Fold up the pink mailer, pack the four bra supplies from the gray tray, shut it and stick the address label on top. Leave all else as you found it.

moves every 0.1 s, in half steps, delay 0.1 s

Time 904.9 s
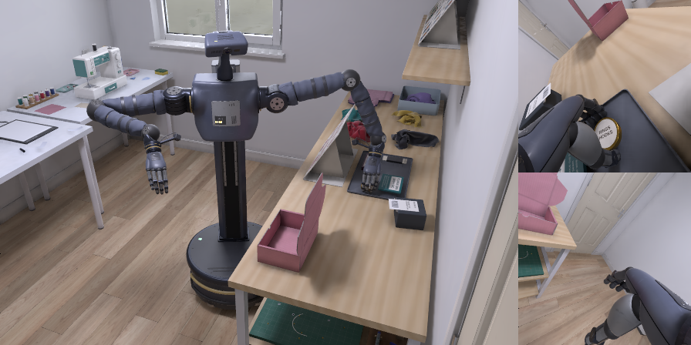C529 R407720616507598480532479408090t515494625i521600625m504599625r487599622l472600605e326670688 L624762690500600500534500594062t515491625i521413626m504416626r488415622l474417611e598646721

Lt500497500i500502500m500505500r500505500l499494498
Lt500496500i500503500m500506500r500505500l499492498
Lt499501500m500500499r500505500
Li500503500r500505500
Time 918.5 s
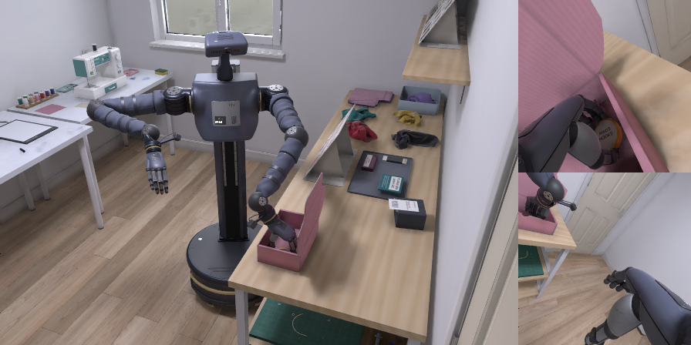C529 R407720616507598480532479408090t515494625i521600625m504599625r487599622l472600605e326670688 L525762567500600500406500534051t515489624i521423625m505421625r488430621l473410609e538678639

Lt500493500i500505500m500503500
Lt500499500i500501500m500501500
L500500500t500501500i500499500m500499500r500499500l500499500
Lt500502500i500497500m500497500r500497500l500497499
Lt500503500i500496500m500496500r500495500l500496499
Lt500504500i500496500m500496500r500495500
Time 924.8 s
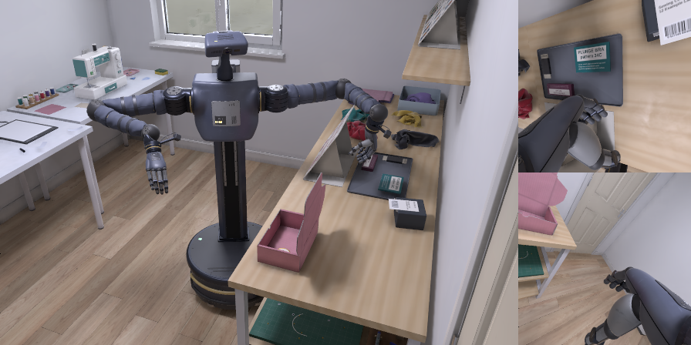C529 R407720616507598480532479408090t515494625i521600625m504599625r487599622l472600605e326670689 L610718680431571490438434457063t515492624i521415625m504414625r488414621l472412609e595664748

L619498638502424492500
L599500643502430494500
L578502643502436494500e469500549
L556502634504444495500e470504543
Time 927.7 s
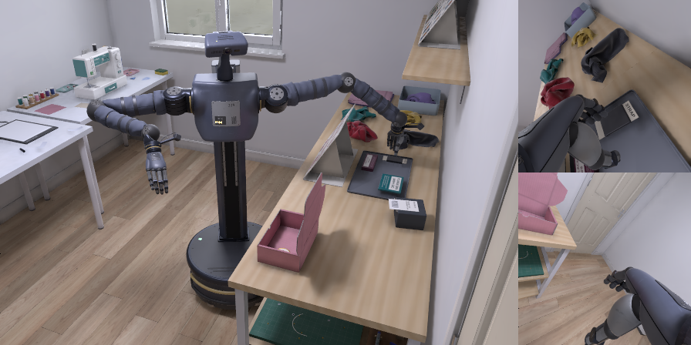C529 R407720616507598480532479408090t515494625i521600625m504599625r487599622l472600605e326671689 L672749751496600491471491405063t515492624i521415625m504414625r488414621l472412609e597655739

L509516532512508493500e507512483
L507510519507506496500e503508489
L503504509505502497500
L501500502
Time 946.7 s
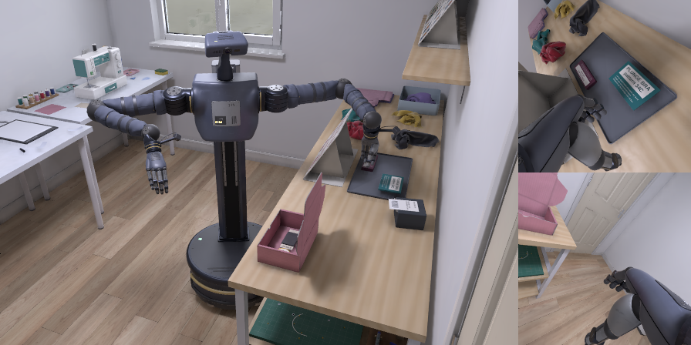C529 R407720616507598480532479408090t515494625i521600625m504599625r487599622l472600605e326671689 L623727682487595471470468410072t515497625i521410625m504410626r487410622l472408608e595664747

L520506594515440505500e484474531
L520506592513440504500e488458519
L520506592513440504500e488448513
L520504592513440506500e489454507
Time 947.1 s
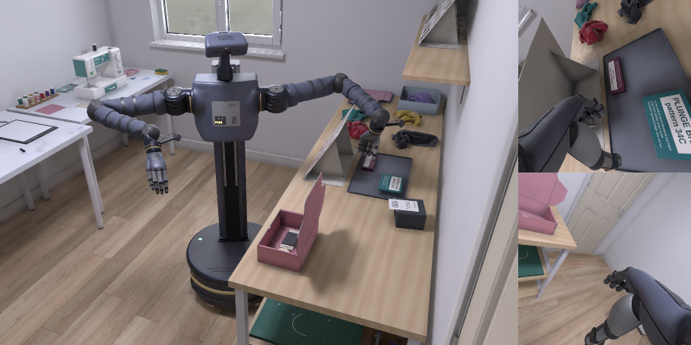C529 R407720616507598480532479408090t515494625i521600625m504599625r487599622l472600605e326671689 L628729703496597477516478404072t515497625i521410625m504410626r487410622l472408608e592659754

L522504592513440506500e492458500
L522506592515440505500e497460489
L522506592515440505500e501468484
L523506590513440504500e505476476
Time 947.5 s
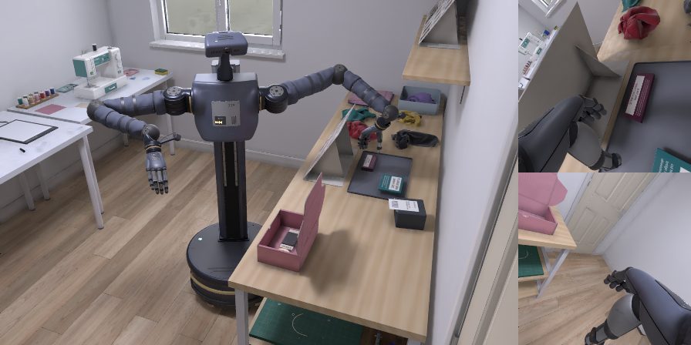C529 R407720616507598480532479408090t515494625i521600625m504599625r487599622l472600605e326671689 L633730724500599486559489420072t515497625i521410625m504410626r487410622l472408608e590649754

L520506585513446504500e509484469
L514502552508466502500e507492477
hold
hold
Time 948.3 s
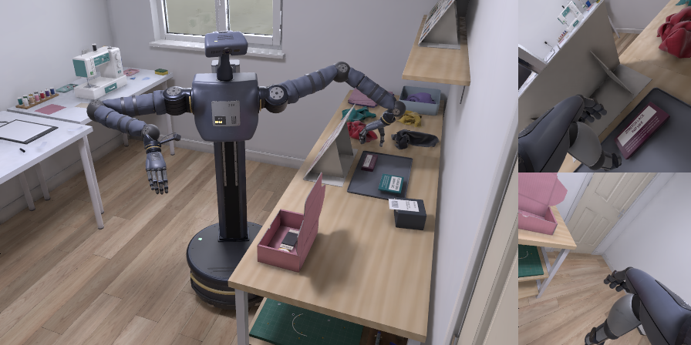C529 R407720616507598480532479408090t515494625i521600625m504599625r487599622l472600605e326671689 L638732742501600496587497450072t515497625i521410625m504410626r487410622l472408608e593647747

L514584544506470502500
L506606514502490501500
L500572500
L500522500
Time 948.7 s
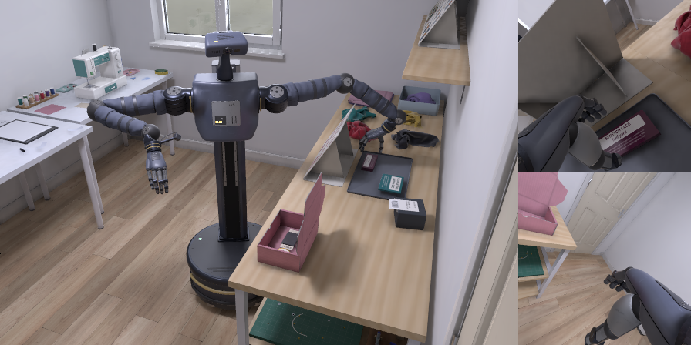C529 R408720616507598480532479408090t515494625i521600625m504599625r487599622l472600605e326671689 L640751750499600500594501466072t515497625i521410625m504410626r487410622l472408608e598661739

L497500503
L497498503501500498500
hold
hold
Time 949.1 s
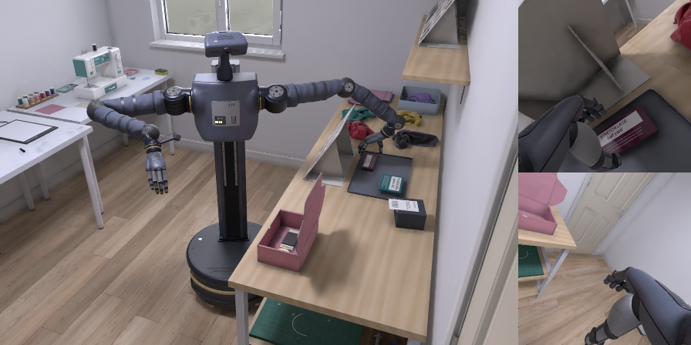C529 R407720616507598480532479408090t515494625i521600625m504599625r487599622l472600605e326671689 L639751750500600500594500466072t515497625i521410625m504410626r487410622l472408608e598661740

hold
hold
L500516500
L502534501
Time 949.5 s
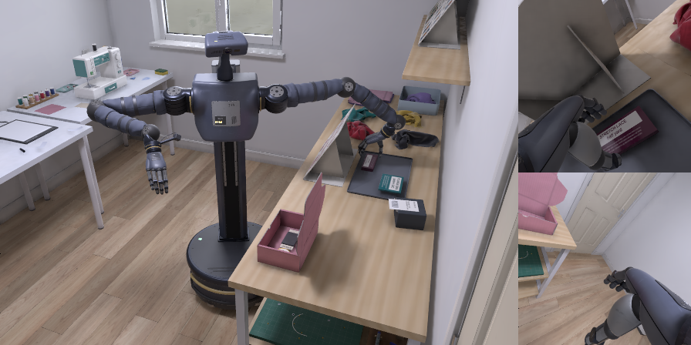C529 R407720616507598480532479408090t515494625i521600625m504599625r487599622l472600605e326671689 L640752750500600500594500466072t515497625i521410625m504410626r487410622l472408608e598662739

L502542499
L502538499
L501526498
L500516500
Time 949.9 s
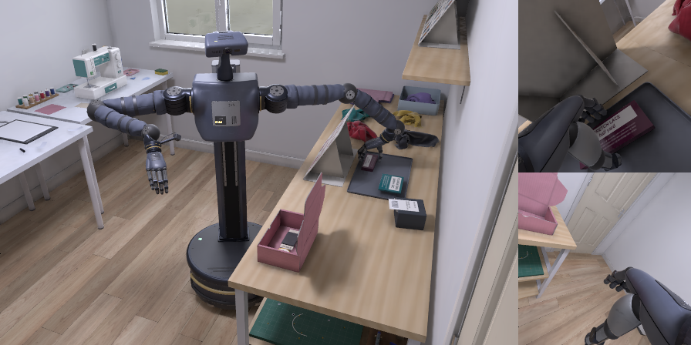C529 R407720616507598480532479408090t515494625i521600625m504599625r487599622l472600605e326671689 L640760750500600500594500466072t515497625i521410625m504410626r487410622l472408608e599667733

hold
hold
L498500499
hold
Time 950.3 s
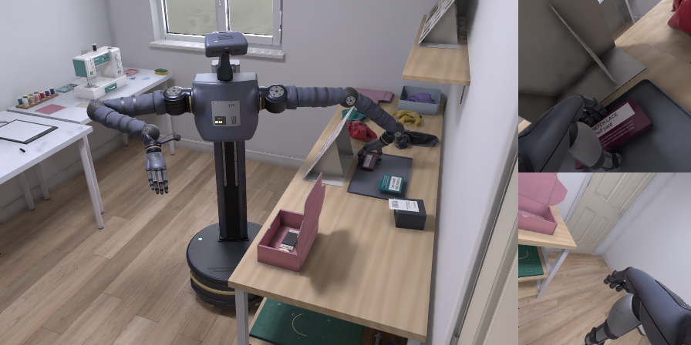C529 R407720616507598480532479408090t515494625i521600625m504599625r487599622l472600605e326671689 L640762750500600500594500466072t515497625i521410625m504410626r487410622l472408608e600669729

L500500500
hold
hold
hold
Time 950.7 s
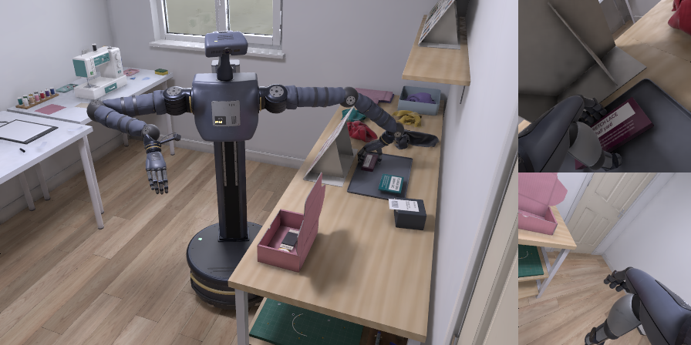C529 R407720616507598480532479408090t515494625i521600625m504599625r487599622l472600605e326671689 L640762750500600500594500466072t515497625i521410625m504410626r487410622l472408608e600669729

hold
Lt500496500i500505500m500505500r500505500l500505501
hold
Lt500496500i500505500m500505500r500505500l500505501
Lt500496500i500505500m500505500r500505500l500505500
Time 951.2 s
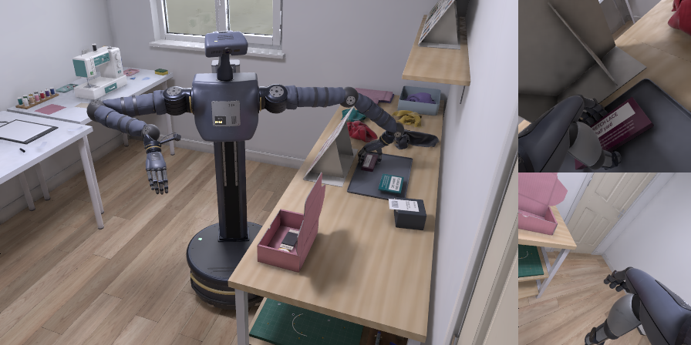C529 R407720616507598480532479408090t515494625i521600625m504599625r487599622l472600605e326671689 L640762750500600500594500466063t515493625i521415625m504415626r487414622l473413609e600669729

Lt500496500i500505500m500505500r500505500l500505500
Lt500496500i500505500m500505500r500505500l500504500
Lt500496500i500505500m500505500r500505500l500505500
Lt500501500i500505500m500501500r500505500l500505500
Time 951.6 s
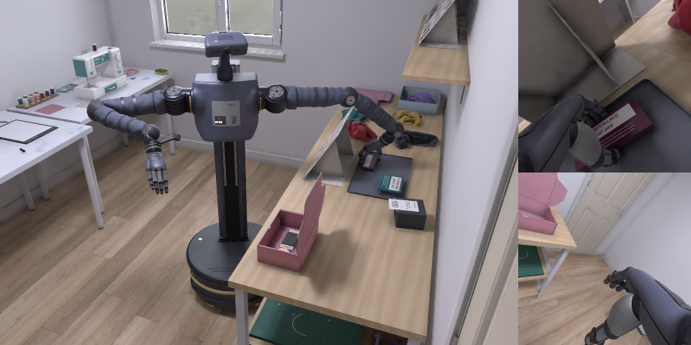C529 R407720616507598480532479408090t515494625i521600625m504599625r487599622l472600605e326671689 L640762750500600500594500466055t515491625i521420625m504420626r487420622l473419609e600669729

Lt500497500i500501500r500505500
Lt500491499i500502499m500501499r500501500
Lt501485499i500503499m500503499
Lr500501500
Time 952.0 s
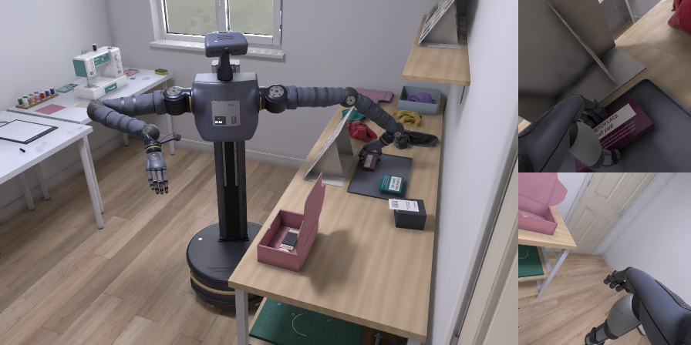C529 R407720616507598480532479408090t515494625i521600625m504599625r487599622l472600605e326671689 L640762750500600500594500466054t515490624i521421625m504420625r487421622l473422609e600669729

Lt500487499i500507500m500505499l500502500
hold
Lt499488499l500502500
hold
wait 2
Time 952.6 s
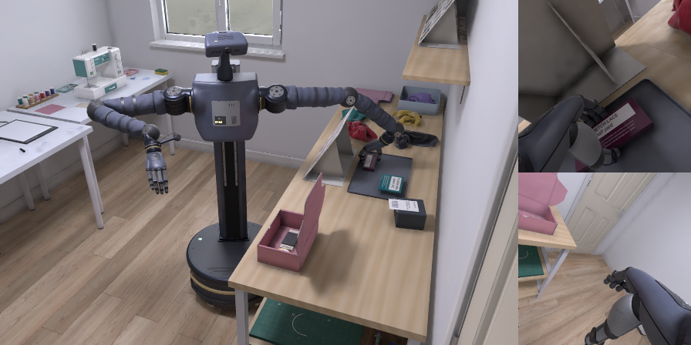C529 R407720616507598480532479408090t515494625i521600625m504599625r487599622l472600605e326671689 L640762750500600500594500466053t515489624i521421625m504421625r487421622l473425609e600669729

L500494500
L500486500
L499464502
L499436502
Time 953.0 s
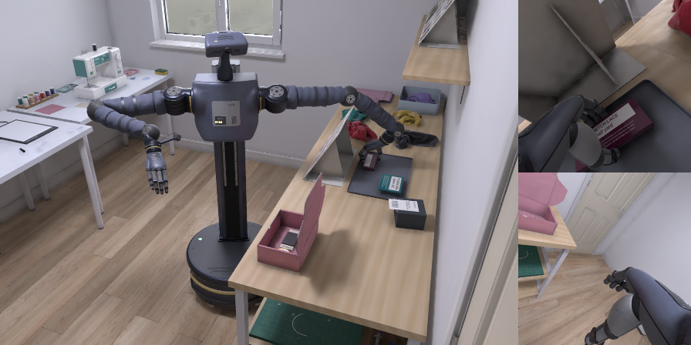C529 R407720616507598480532479408090t515494625i521600625m504599625r487599622l472600605e326671689 L640761750500600500594500466053t515489624i521421626m504421625r487421622l473425609e600668731

L499414502
L499398498500502500500
L499388489500506500500
L492406464498520499500
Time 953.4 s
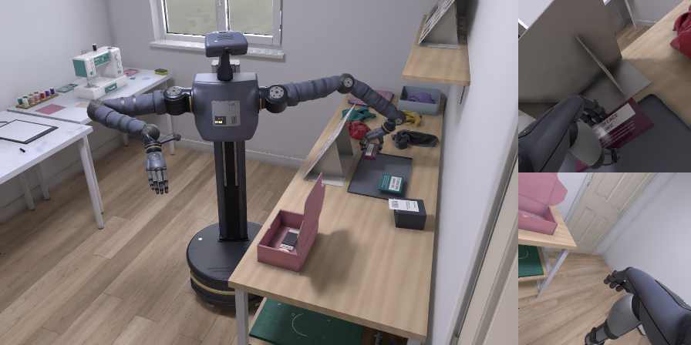C529 R407720616507598480532479408090t515494625i521600625m504599625r487599622l472600605e326671688 L640740750500600501594500465053t515489624i521421626m504421625r487421622l473425609e595651745

L484436437496536499500
L480466421494544498500
L479486418494546498500
L478496420496548499500
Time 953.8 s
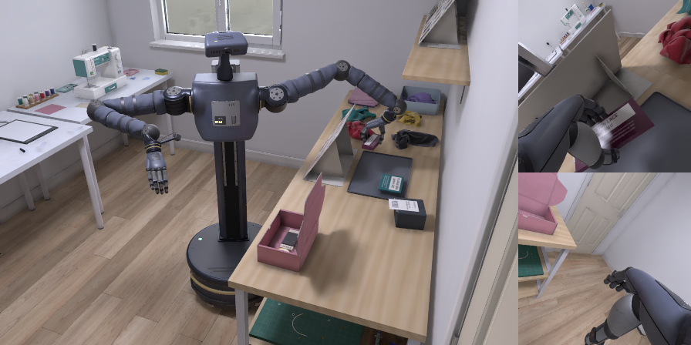C529 R407720616507598480532479408090t515494625i521600625m504599625r487599622l472600605e326671689 L636727736502600498580497441053t515489624i521421626m504421625r487421622l473425609e591641746

L477496422496548499500
L478494420494546500500
L478494420494546500500
L478496420496548499500
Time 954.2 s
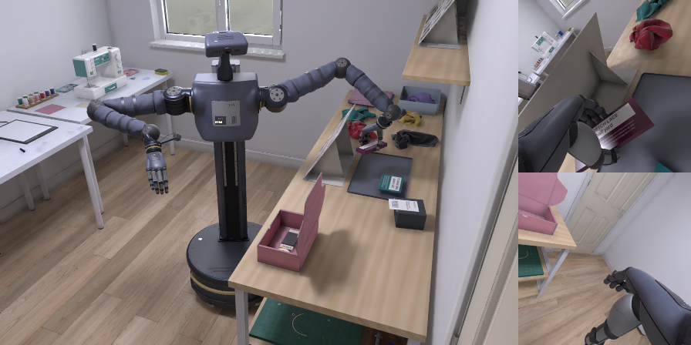C529 R407720616507598480532479408090t515494625i521600625m504599625r487599622l472600605e326671689 L632726721501600495557495418053t515489624i521421626m504421625r487421622l473425609e591640744

L479496423497548497500
L479494423494546498500
L479492423494546498500
L480494421496546499500t498488499r501502499
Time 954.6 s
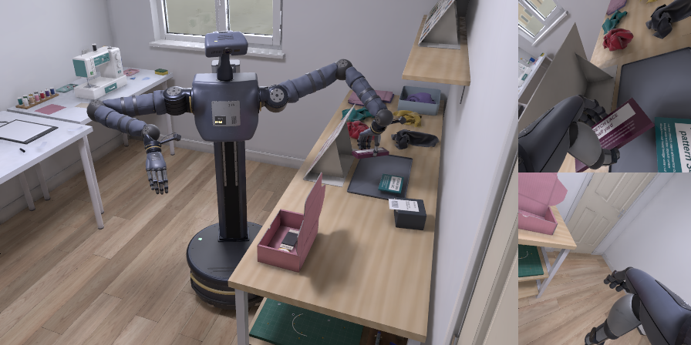C529 R407720616507598480532479408090t515494625i521600625m504599625r487599622l472600605e326671689 L627725701500600491520491402053t515489624i521421626m504421625r487421622l473425609e594642740

L478496420496548499500
L473496423494548498500
L467496430497546497500
L456500437499546498500
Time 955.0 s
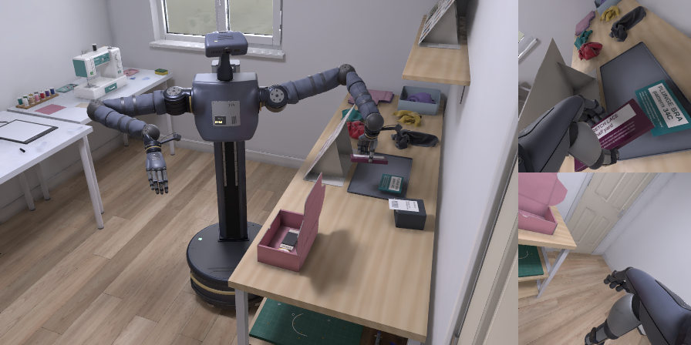C529 R407720616507598480532479408090t515494625i521600625m504599625r487599622l472600605e326671689 L621724683497599488483488402053t514489624i521421626m504421625r488421621l473425609e596647734

L446504444499548498500
L435506451499548498500
L427508457501546496500
L425508459501546496500t501488499m500504500r500502500
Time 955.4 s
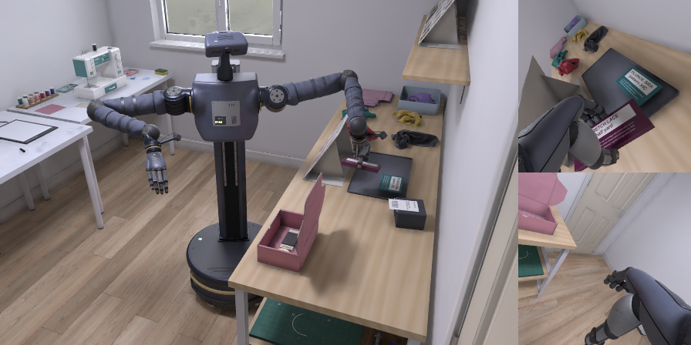C529 R407720616507598480532479408090t515494625i521600625m504599625r487599622l472600605e326671689 L610725673496599489453489413053t514489624i521421626m504421625r488421621l473425609e598650731

L423508458501548496500
L423508458501548496500
L425510459501546498500
L441508468501536498500
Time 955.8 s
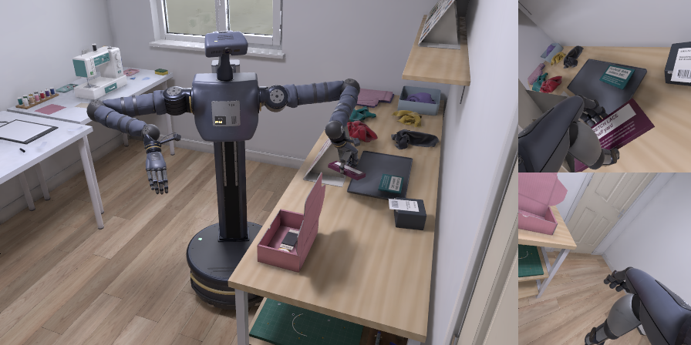C529 R407720616507598480532479408090t515494625i521600625m504599625r487599622l472600605e326671689 L591727662496600493421492439053t515489624i521421626m504421626r488421621l473425609e600664722

L458504479501524498500
L470502483501518498500
L471504485500518500500
L471504485500518500500e499518477
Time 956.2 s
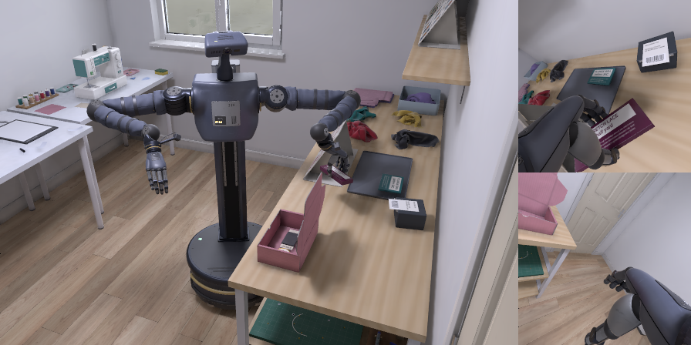C529 R407720616507598480532479408090t515494625i521600625m504599625r487599622l472600605e326671689 L583728658496600494412494453053t515489624i521421626m504421626r488421621l473425609e601670718

L470504483502520499500e500508471
L465504479501522498500e498506466
L461504478501524498500e496506463
L458504479501526498500e495502461
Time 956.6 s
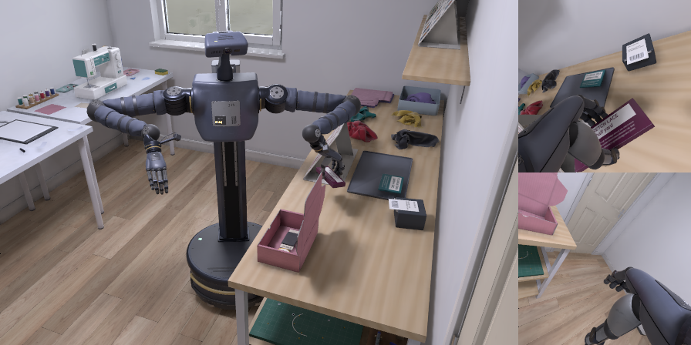C529 R407720616507598480532479408090t515494625i521600625m504599625r487599622l472600605e326671689 L575729653496600496405495470053t515489624i521421626m504421626r488421621l473425609e600674710

L448504472501532498500e493504452
L431506465502540499500e488510436
L425510459503546497500e481514425
L423510458501548496500e476514426
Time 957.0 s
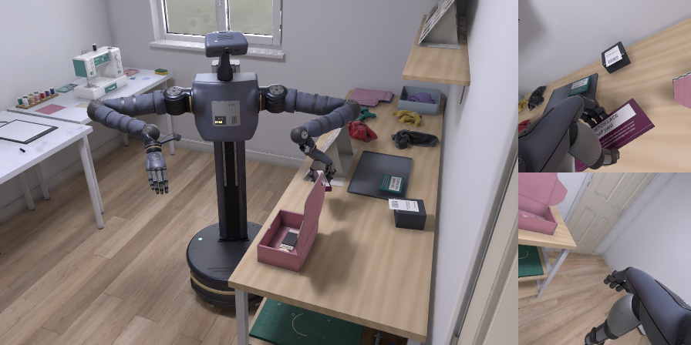C529 R407720616507598480532479408090t515494625i521600625m504599625r487599622l472600605e326671689 L564730648497600498400497492053t515489624i521421626m504421626r488421621l473425609e598675700

L446506471501534498500
L478502489
hold
hold
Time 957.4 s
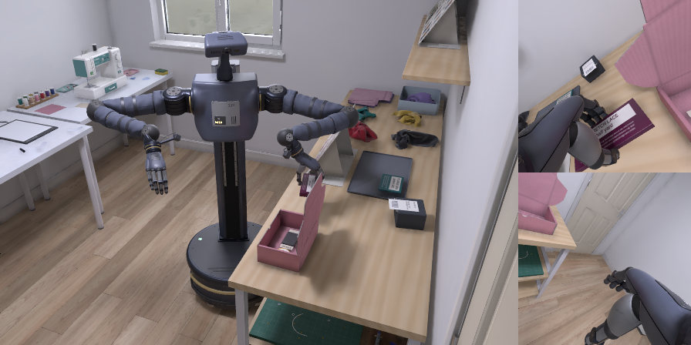C529 R407720616507598480532479408090t515494625i521600625m504599625r487599622l472600605e326671689 L552731641499600499401499517053t515489624i521421626m504421626r488421621l473425609e595677689

hold
hold
L466504469501518498500
L436512435501534498500e466508425
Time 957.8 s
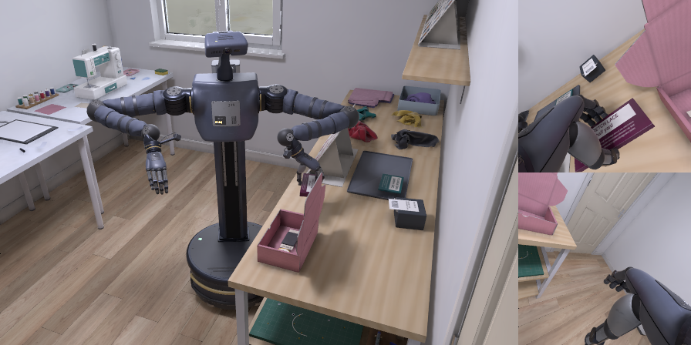C529 R407720616507598480532479408090t515494625i521600625m504599625r487599622l472600605e326671688 L552731641499600499402499518053t515489624i521421626m504421626r488421621l473425609e593678686

L438516408501528498500e454484409
L453516392501512498500e449480412
L466514385500504500500e443496420
L470516384e443506431
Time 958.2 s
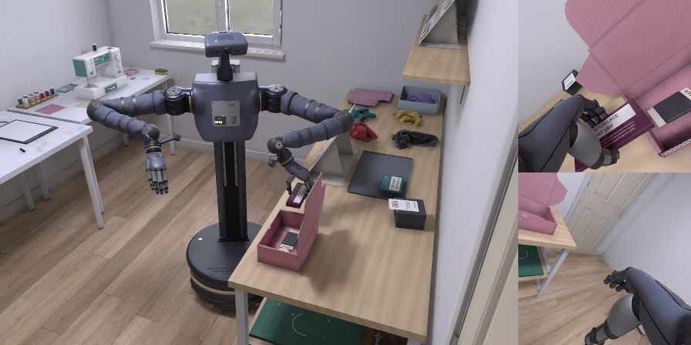C529 R407720615507598480532479408090t515494625i521600625m504599625r487599622l472600605e326671689 L540735623500600500406500534053t515489624i521421626m504421626r488421621l473425609e585676671

L472516385e437510433
L470516384e432508436
L470518384e428510441
L473516394e426510447
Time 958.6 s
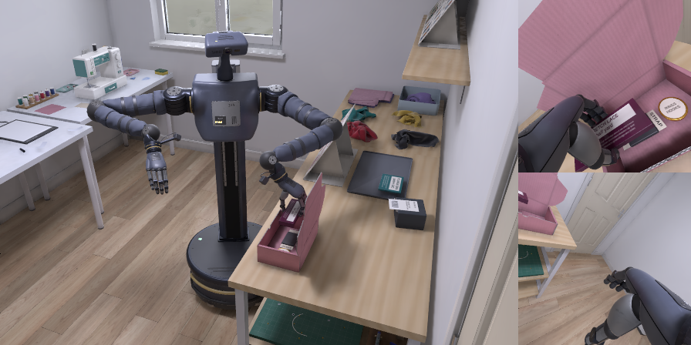C529 R407720616507598480532479408090t515494625i521600625m504599625r487599622l472600605e326671689 L534738597500600501406500535053t515489624i521421626m504421626r488421621l473425609e571677656

L484510435
hold
L502500501
Lt501487499i499506499
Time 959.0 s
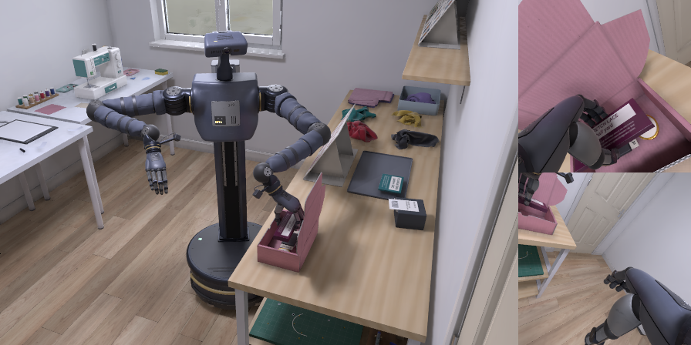C529 R407720615507598480532479408090t515494625i521600625m504599625r487599622l472600605e326671689 L529741582500600500406500535053t515489624i521421626m504421626r488421621l473425609e561678649

hold
hold
hold
L500502500
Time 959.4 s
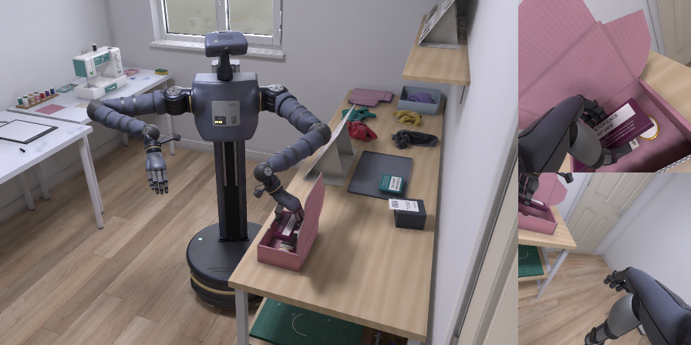C529 R407720615507598480532479408090t515494625i521600625m504599625r487599622l472600605e326671689 L530740582500600500406500535053t515489624i521421625m504421626r488421621l473425609e561678649

hold
L500500500
hold
hold
L502528501
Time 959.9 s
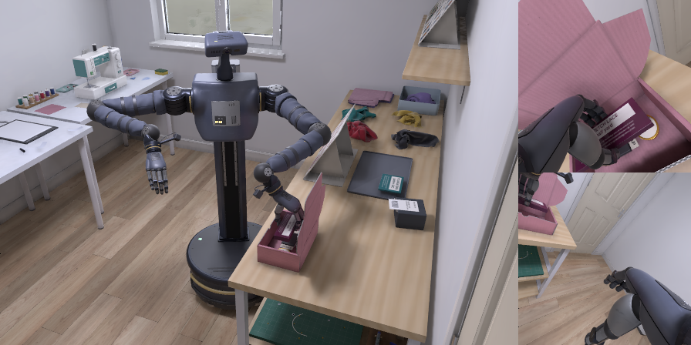C529 R407720616507598480532479408090t515494625i521600625m504599625r487599622l472600605e326671689 L530741582500600500406500535053t515489624i521421625m504421626r488421621l473425609e561679649

L504556499
L504568499
L502562499
L500544500e490514497
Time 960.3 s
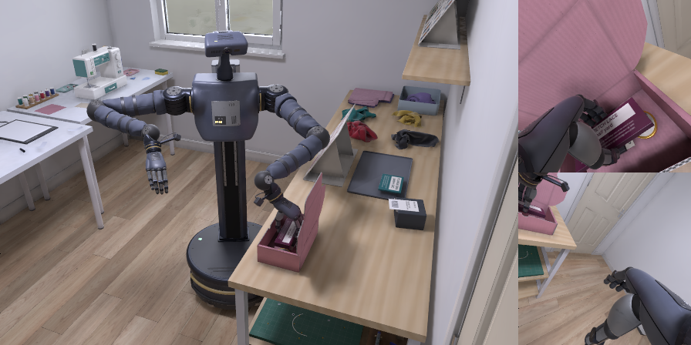C529 R407720616507598480532479408090t515494625i521600625m504599625r487599622l472600605e326671689 L530751582500600500406500535053t515489624i521421625m504421626r488421621l473425609e559684649

L500522500e493504496
L500510500
L499512502
hold
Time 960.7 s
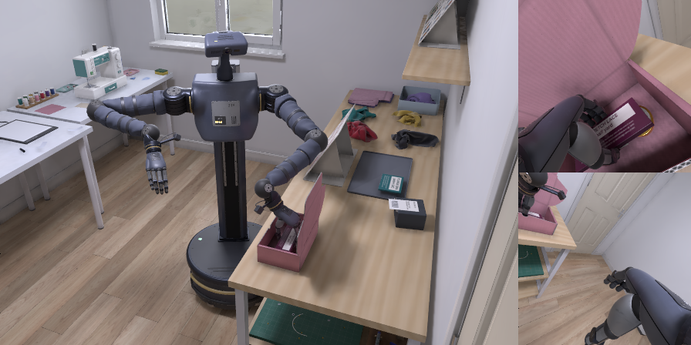C529 R407720616507598480532479408090t515494625i521600625m504599625r487599622l472600605e326671689 L530758582500600500406500535053t515489624i521421625m504421626r488421621l473425609e558687649

hold
Lt499488499m501505499
hold
hold
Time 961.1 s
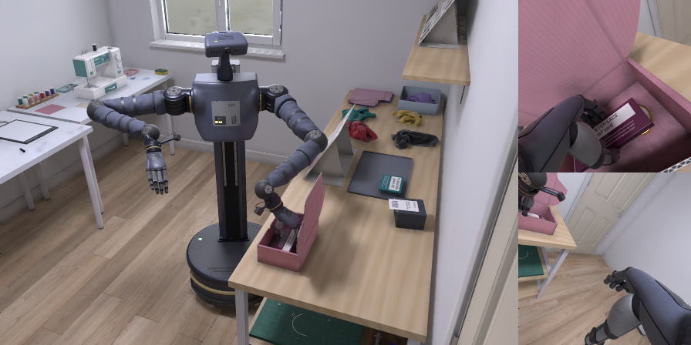C529 R407720616507598480532479408090t515494625i521600625m504599625r487599622l472600605e326671689 L530759582500600500406500535053t515489624i521421625m504421626r488421621l473425609e558687649

hold
L502498501
hold
hold
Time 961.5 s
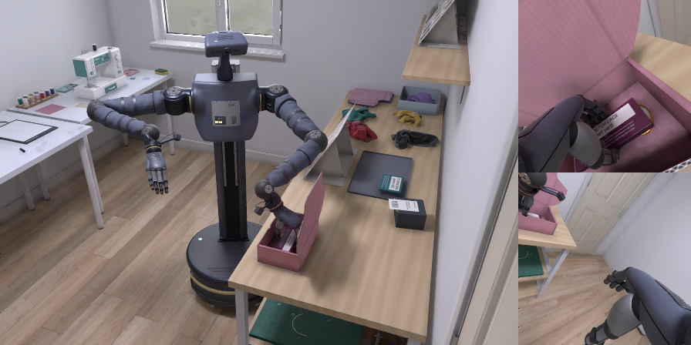C529 R407720616507598480532479408090t515494625i521600625m504599625r487599622l472600605e326671689 L530758582500600500406500535053t515489624i521421625m505421626r488421621l473425609e558687649

hold
Lt500494500i500503500m500502500r500501500
Lt501500500i500501500m500501500r500501500
Lt500501500i500498500m500498500r500498500l500498500
Lt500502500i500497500m500497500r500497500l500497500
Lt499503500i500496500m500496500r500495500l500495500
Lt500507500i500492500m500491500r500491500l500489500
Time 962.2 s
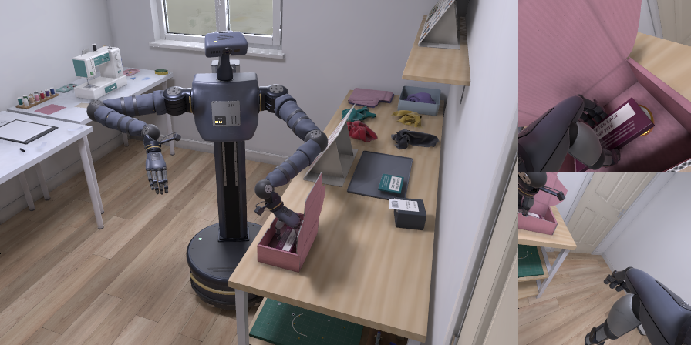C529 R407720616507598480532479408090t515494625i521600625m504599625r487599622l472600605e326671689 L530758582500600500406500535057t515491625i521419625m505419626r488420622l473423609e558687649

Lt500514500i500485500m500484500r500485500l500483497
Lt500519498i500482500m500478499r500482500l500480494
Lt500516497i500481497m500481498r500483499l500485494
Lr500489499l500489495
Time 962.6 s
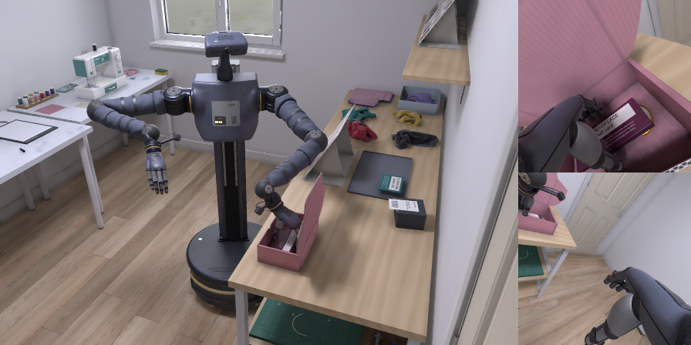C529 R407720616507598480532479408090t515494625i521600625m504599625r487599622l472600605e326671689 L530758582500600500406500535087t515505624i521403626m504403626r488404622l473405607e558687649

Lr500492499l499493496
Lr500496499
hold
hold
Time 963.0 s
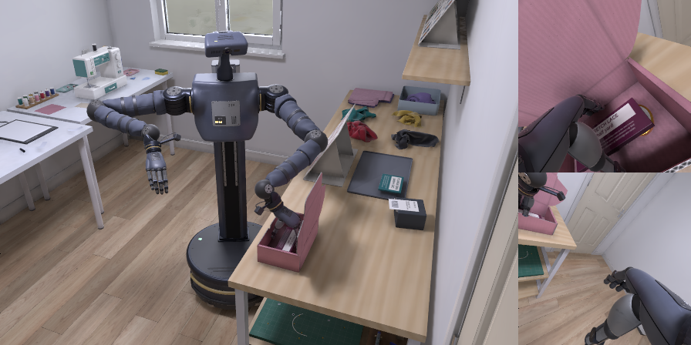C529 R407720616507598480532479408090t515494625i521600625m504599625r487599622l472600605e326671689 L530758582500600500406500535096t515514622i521396625m504392624r488391620l472394601e558687649

L500496500
L500488500
L497458503
L491414508
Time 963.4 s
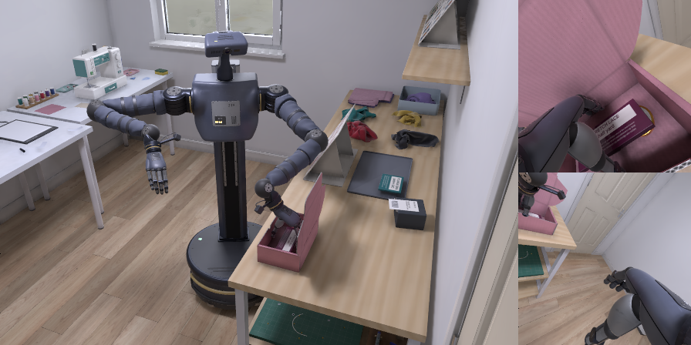C529 R407720616507598480532479408090t515494625i521600625m504599625r487599622l472600605e326671689 L530756582500600500406500535096t515514622i521396625m504392624r488391620l472394601e558686649

L498406535
L514438577e561466535
L528472609e572480551
L535490621e573492562
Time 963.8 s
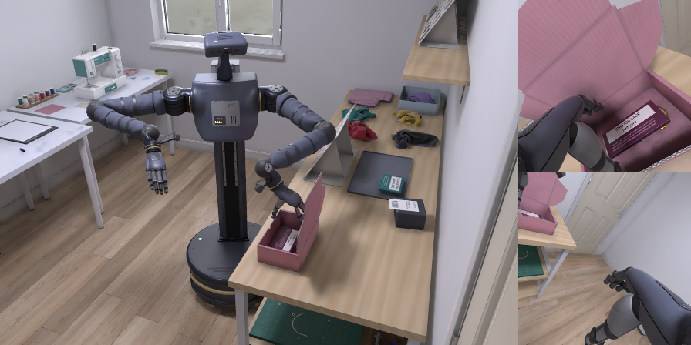C529 R407720616507598480532479408090t515494625i521600625m504599625r487599622l472600605e326671689 L531740593500600499406500535096t515514622i521396625m504391624r488391620l472394601e566679653

L534496623e568498566
L534498625e564498571
L544500618e562494579
L562502606502496499500
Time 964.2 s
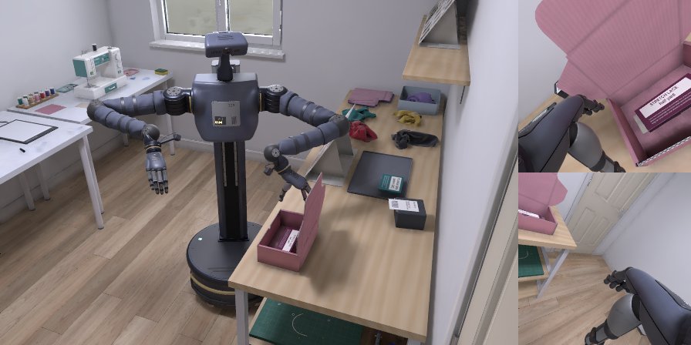C529 R407720616507598480532479408090t515494625i521600625m504599625r487599622l472600605e326671689 L541738623500600499406500535096t515514622i521396625m504391624r488391620l472394601e585677672

L584504588502494501500
L604504563502492501500
L616502545502490501500
L618502539502490501500
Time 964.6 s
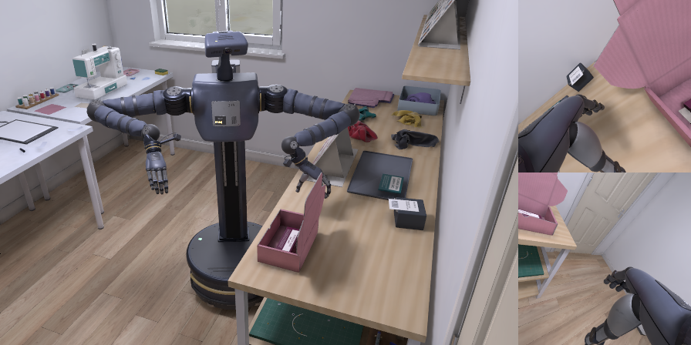C529 R407720616507598480532479408090t515494625i521600625m504599625r487599622l472600605e326671689 L559739637500600499405500530096t515514622i521396625m504391624r488391620l472394601e595675690

L618504539500490500500
L620504540500490500500
L620502540501492498500
L620502540501492498500
